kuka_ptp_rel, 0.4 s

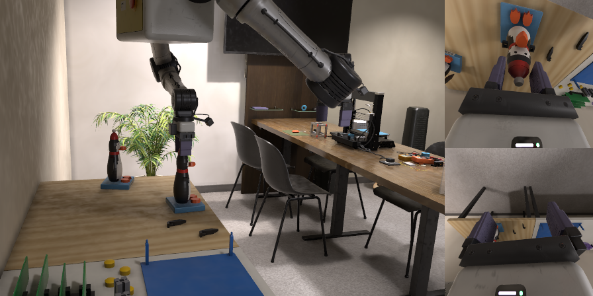R joints 46 20 -56 87 48 -100 51, 536 -104 1136, 0 0 -100, 0 -100 0, 94. L joints 32 47 -108 131 19 -78 -86, 139 177 1003, 0 0 -100, -9 -100 0, 46. Torso joints 652. Base. Camera -377 -1110 1323, 45 87 -22, 89 -45 4

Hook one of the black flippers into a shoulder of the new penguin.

L: PTP_REL {A1 2.61, A2 1.95, A3 1.33, A4 9.69, A5 2.95, A6 -7.38, A7 1.08}
